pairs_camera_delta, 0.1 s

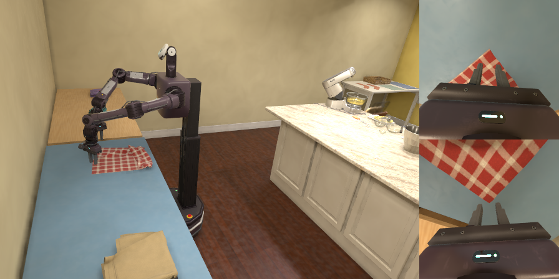R -808 -3 2130, -8 90 42, -59 30 -75, 29. L -734 140 1843, -8 90 42, -89 -26 37, 29. Base. Camera 1846, 8 -90 -42

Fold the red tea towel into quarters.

R: position x=-1 y=+4 z=+1 | L: position x=-1 y=+4 z=+2 rotation rx=+0.0 ry=+0.1 rz=+0.0 | base forward=+0 left=+0 turn_left=+0.0
